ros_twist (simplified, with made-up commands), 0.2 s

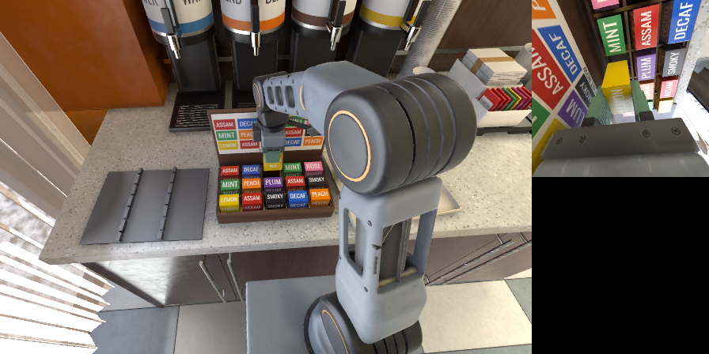R 474 113 142, 0 0 -100, -100 0 0, 32. Base. Head -4 53. Camera 14 161 645, 60 -4 -80, -7 -100 0

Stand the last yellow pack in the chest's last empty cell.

twist: {linear: {x: 0.004, y: 0.001, z: -0.001}, angular: {x: 0.00, y: 0.00, z: 0.00}}
gripper: {position: 0.030}
cmd_vel: {linear: {x: 0.000, y: 0.000}, angular: {z: 0.00}}
head: {pan: 0.00, tilt: 0.00}
